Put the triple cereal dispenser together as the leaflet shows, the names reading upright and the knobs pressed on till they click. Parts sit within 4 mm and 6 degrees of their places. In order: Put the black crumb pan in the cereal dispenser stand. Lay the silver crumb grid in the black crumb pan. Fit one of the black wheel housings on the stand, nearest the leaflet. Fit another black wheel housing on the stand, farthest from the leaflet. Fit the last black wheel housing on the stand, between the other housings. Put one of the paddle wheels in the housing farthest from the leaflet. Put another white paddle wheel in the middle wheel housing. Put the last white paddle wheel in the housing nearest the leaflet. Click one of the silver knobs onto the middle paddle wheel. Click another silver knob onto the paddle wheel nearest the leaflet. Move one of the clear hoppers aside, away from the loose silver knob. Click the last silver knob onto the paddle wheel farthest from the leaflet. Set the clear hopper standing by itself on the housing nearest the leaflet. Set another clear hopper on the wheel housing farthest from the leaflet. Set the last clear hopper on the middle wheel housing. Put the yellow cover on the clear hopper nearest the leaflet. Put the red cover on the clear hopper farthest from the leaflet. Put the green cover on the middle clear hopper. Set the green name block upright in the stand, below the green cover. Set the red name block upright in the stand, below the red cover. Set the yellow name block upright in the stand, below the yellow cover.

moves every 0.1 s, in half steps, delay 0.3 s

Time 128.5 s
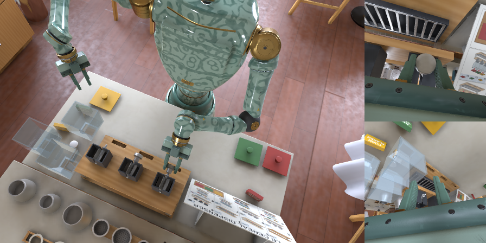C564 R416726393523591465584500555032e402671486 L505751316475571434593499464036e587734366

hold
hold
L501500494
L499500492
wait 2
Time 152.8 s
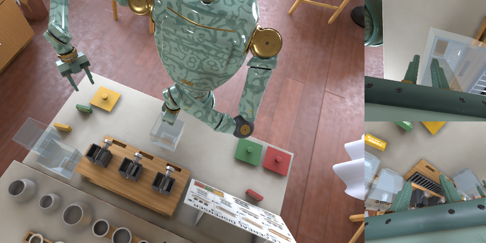C564 R416726393523591464584500554056e402668486 L507758374500600500462500407024e574721354

hold
hold
hold
hold
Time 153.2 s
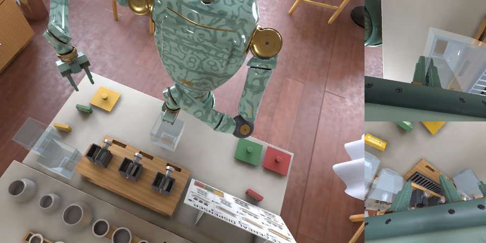C564 R416726393523591464584500554056e402668486 L507758374500600499462499407004e574721354

L500470500
L498440500
L498414500500500502500
L498394500e478412454
L498386500e476402460
L498388500500500500500e479396467
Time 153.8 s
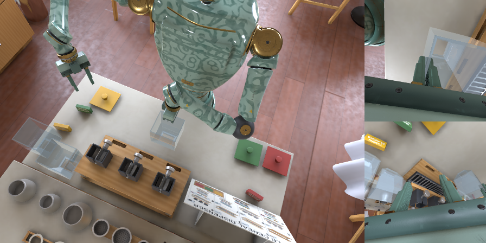C564 R416726393523591464584500554056e402668486 L507752374500600500462500407004e572715350

L498388490e486396472
L500394476e497400477
L499408449e517406480
L497426425500500500500
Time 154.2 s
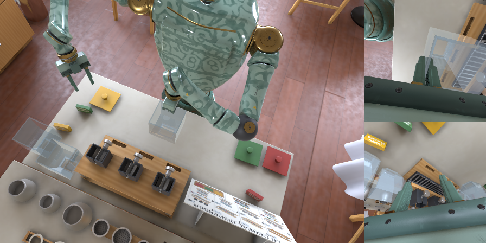C564 R416726393523591464584500554056e402668486 L507729374500600500462500407004e568694341

L496446406e530450490
L497462398e527466494
L497476394
L498484393
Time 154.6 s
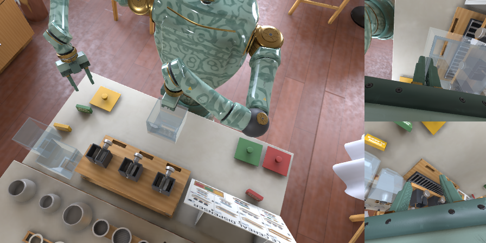C564 R416726393523591464584500554056e402668486 L507709364500600501462501408004e570675337

L498490393e504490499
L496492392e494492501
L497496396e481504503
L497502409e475512504
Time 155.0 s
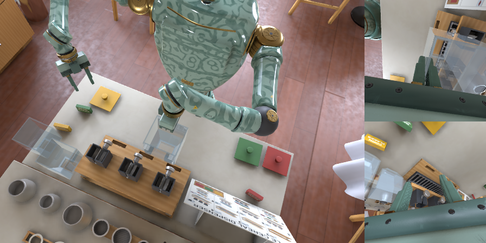C564 R416726393523591464584500554056e402668486 L506703341500600501462501408004e574671336

L499514439
L501524468498500500500
L500518488
hold
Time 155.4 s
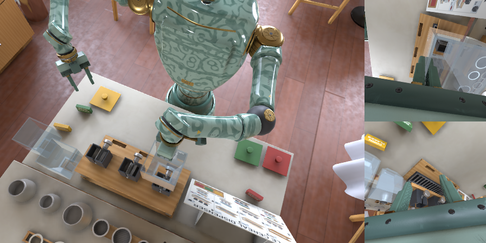C564 R416726393523591464584500554056e402668486 L505702319499600501462501408004e571671337

L500498502498500500500
hold
hold
hold
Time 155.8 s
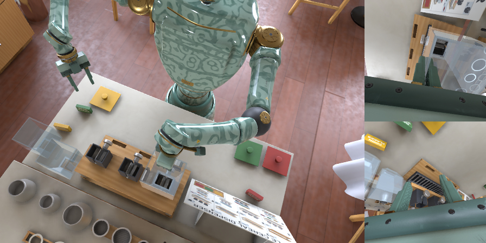C564 R416726393523591464584500555056e402668486 L505706315500600501462501408004e570674337

hold
hold
L500498502
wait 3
L502504500498502502500
L504510501496504501500
L502514500
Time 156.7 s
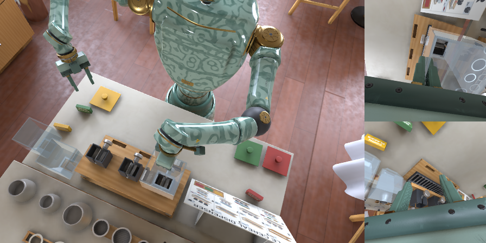C564 R416726393523591464584500554056e402668486 L504706315500600501462501408004e570674337

L502516502
L500518502
L500516500
L502510500
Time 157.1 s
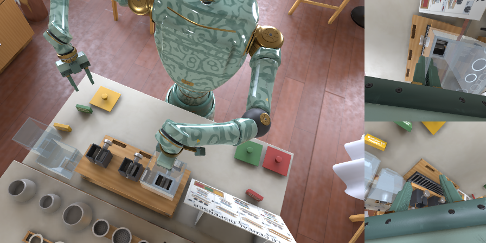C564 R416726393523591464584500554056e402668486 L505709315500600499460499408004e570676337

hold
hold
hold
L500502500502500500520
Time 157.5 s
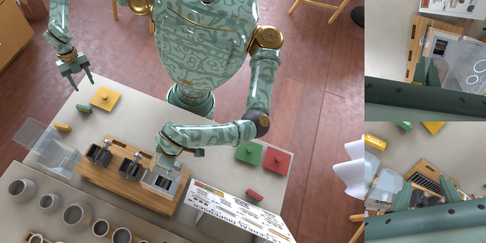C564 R416726393523591464584500554056e402668486 L505711315499600499460499408004e571679337

hold
L500504502500500500500
hold
L502498500
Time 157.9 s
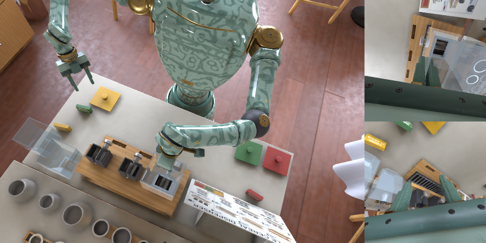C564 R416726393523591464584500554056e402668486 L505711315499600499460499408018e571679337

hold
hold
hold
R493506477502496502468 L500472502
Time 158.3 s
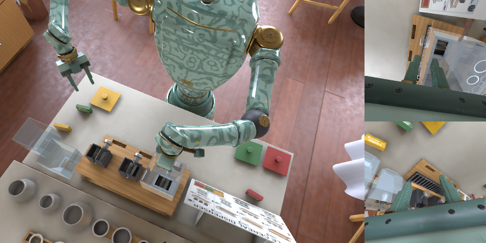C564 R416726393523591464584500555056e402668486 L505712315499600499460499408024e571679337

R483514449503492507500 L500442500
R476522430506484513500 L500424500500498500500
R471524421510478518500 L504420501500496502500
R470526417511474520500e497566382 L525444510499490506500
R472524417513472520500 L550480517498484512500e574488489
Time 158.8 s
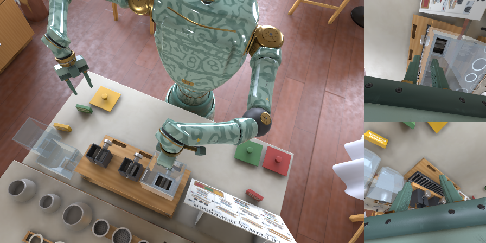C564 R415727388522591466582501557056e400675479 L505706315499600499460499408024e570674337

R474522417513472522500 L569516524500478516500e605522487
R474524417513472520500 L581540528501474518500
R472528419515472518500 L582552530501472520500
R470524417513472518500 L582552530501472520500
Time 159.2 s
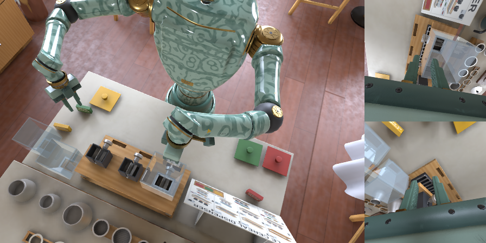C564 R408733370516596479569505572024e399689455 L510694317495600497467496406024e579666336

R471526421514472516500 L582554532503472521500
R475528425514474514500 L582554532505472521500
R482532445509482509500 L582556530507472521500e614556561
R489530468503492507500 L582554530507474521500e614546575
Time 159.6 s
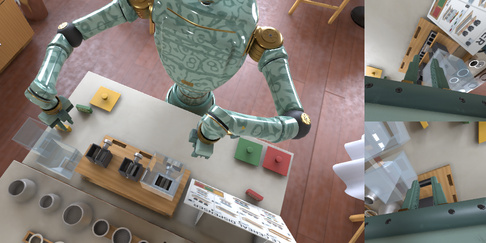C564 R403739352507599492551503586024e406694429 L527704323481598494488492401024e605677337

R494518487 L582552532505476519500
L576550531506480517500
R498500500 L561540523504488511500
L544528517501494504500
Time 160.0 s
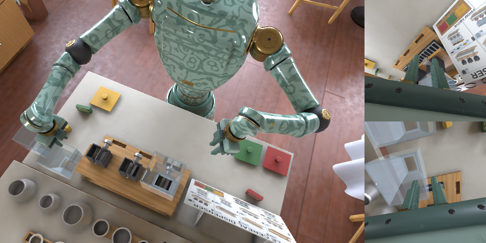C564 R399746340502600501538499592024e418692410 L545716329466594492510496401024e631688350

L523514509
hold
L502500500
hold
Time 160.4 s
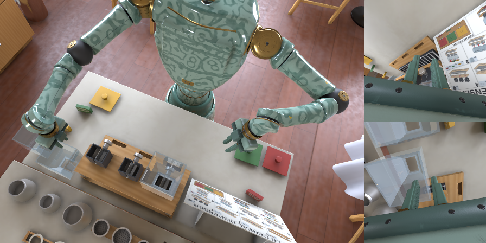C564 R399746340500600500538500592024e418693410 L558725334459591491521499402024e648685366

R500502502
R500514502
R502530500
R502540500
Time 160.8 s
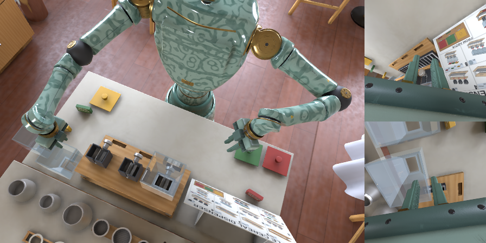C564 R399747340500600500538500592024e418693410 L559726335459591491521500402024e649684367

R502542502500502502500
R502536502
R502528500
R500514500
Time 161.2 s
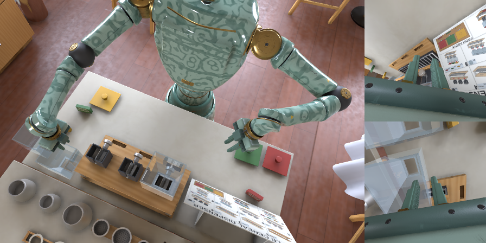C564 R399754340500600500539500592024e420695410 L559726335459591491521500402024e649684367

R500504500
hold
R500498500500500500476
hold
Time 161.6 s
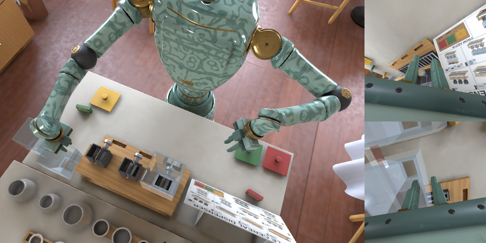C564 R399759340499600500539500592024e421698409 L559726335459591491521500402024e649684367

hold
hold
hold
hold
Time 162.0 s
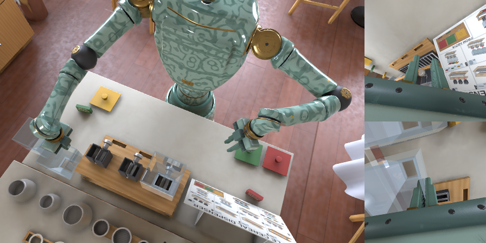C564 R399759340499600500539500592003e421697409 L559726335459591491521500402024e649684367

R500472502
R500444502
R500416500
R502400500
R500392500
R502392500
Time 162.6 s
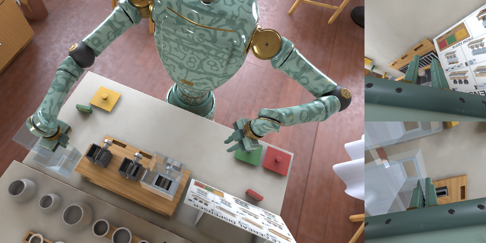C564 R399751340500600500539500592004e420696410 L559726335459591491521500402024e649684367

R508392501
R516396500
R535402499498498500500
R555412500
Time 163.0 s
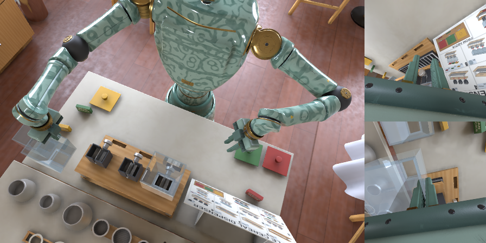C564 R399729340500600500539500592004e416687410 L559726335459591491521500402024e649684367

R575434501
R593454500
R601470499
R603480499500498498500
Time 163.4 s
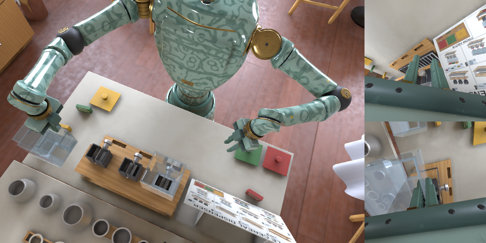C564 R408709340499600500539501592004e415677410 L559726335459591491521500402024e649684367

R599488500
R589496501
R561510501
R532522501
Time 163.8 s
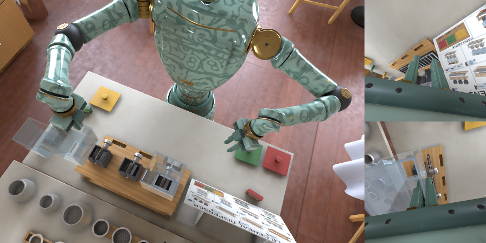C564 R430704340500600500538500593004e416672409 L559726335459591491521500402024e649684367

R512516502
hold
R502498502
hold
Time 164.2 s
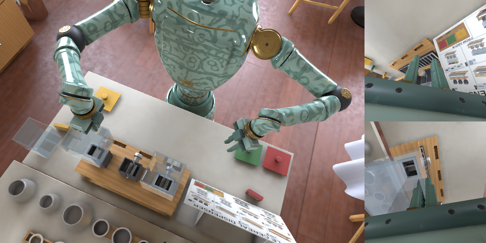C564 R441707340500600500538500593004e418672406 L559726335459591491521500402024e649684367

hold
R502504500500502502500
R502510502500504502500
R502514502
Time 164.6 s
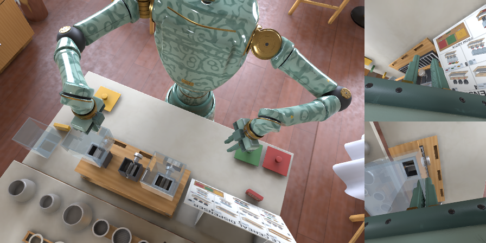C564 R441707340500600500538500593004e418673406 L559726335459591491521500402024e649684367

R502516502
R500516502
R500516500
R500510500
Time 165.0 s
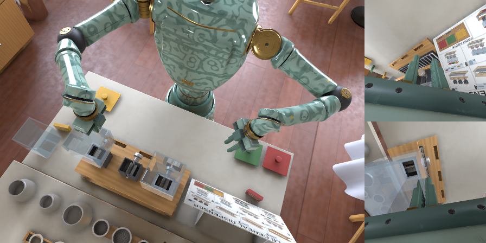C564 R441710340499600500540500592004e418674406 L559726335459591491521500402024e649684367

hold
hold
R500502502500500500520
hold
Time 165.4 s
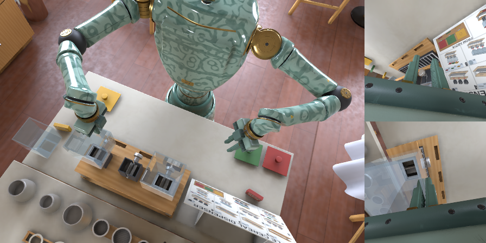C564 R441713340499600500539500592004e417676407 L559726335459591491521499402024e649684367

hold
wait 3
R500470500
R502440500
R502420500
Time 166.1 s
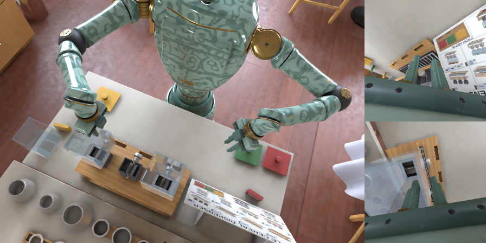C564 R441713340499600500539500592024e417677407 L559726335459591491521500402024e649684367

R495416503
R468446511
R436482521
R413514528
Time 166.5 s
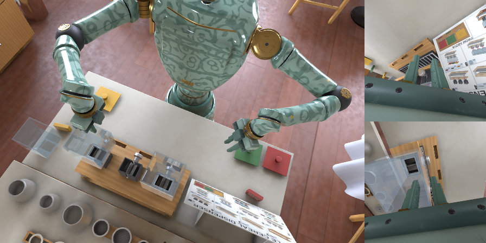C564 R441702340499600500539501592024e418669406 L559726335459591491521500402024e649684367

R402532532
R404540532
R404542532
R404542532
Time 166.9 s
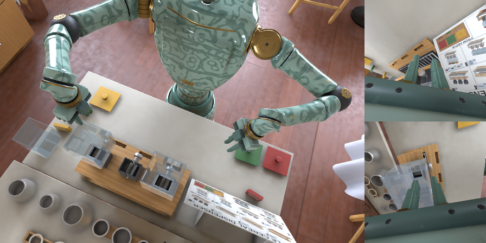C564 R432695343499600500539501592024e414665412 L559726335459591491521500402024e649684367

R404544532
R402544532
R405544530
R407548531
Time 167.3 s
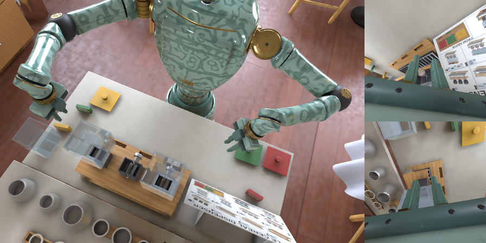C564 R408706350500600500539500592024e407673420 L559726335459591491521500402024e649684367

R411554529
R417564526
R430576522
R458590512
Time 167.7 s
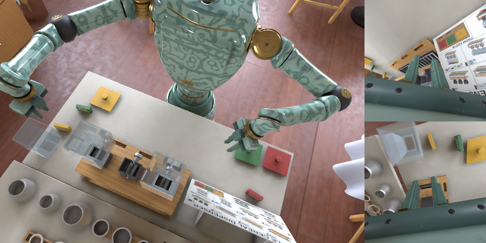C564 R386716357500600500539500592024e405679425 L559726335459591491521500402024e649684367

R483596504
R496580499
R500560498
R502532498
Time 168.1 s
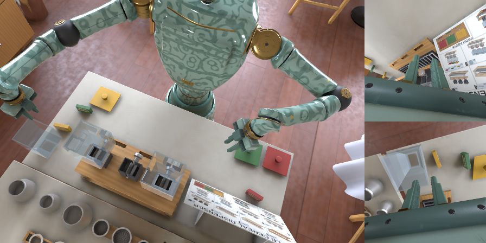C564 R371733362500600500539500592024e406686425 L559726335459591491521499402024e649684367

hold
R502498500500500500500
hold
R500500500
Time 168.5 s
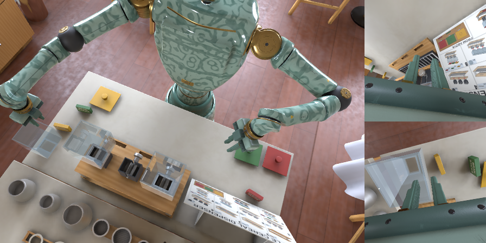C564 R371747362500600500539500592024e408692425 L559726335459591491521500402024e649684367

R500500500
R500502500
R502514500
R502528500
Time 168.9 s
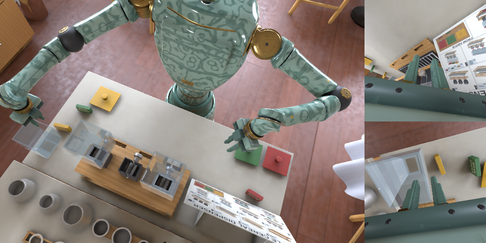C564 R371747362500600500539500592024e408692425 L559726335459591491521500402024e649684367

R500538500
R500542500
R502538500
R502528500498502500500
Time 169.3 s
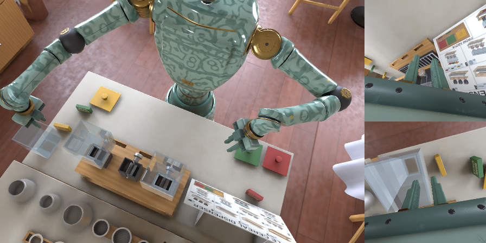C564 R371751362500600500539500592024e409693424 L559726335459591491521500402024e649684367

R500514502
R500504502
hold
R500498500500500502476
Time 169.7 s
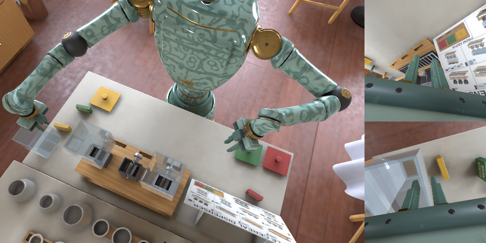C564 R371759362500600500540500592024e411696423 L559726335459591491521500402024e649684367

hold
R500500502500500500500
hold
hold
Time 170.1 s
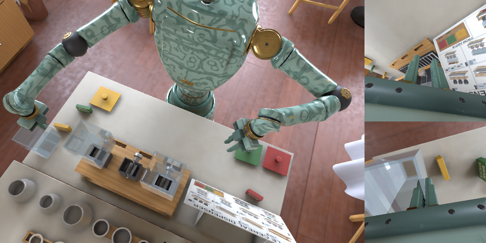C564 R371759362499600500540501592003e410696423 L559726335459591491521500402024e649684367

hold
R500472500
R502442502
R508426515
R515426535
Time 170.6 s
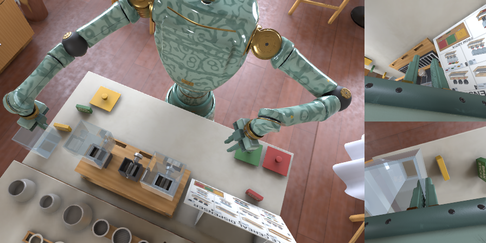C564 R371759362500600500540500592004e410696423 L559726335459591491521500402024e649684367

R525446562
R537472588
R544488601
R548492600500498498500
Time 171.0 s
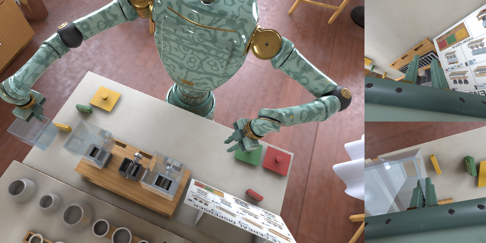C564 R373744367499600499540501592004e406693431 L559726335459591491521500402024e649684367

R559490592
R571486581502500498500
R585476553
R598468523
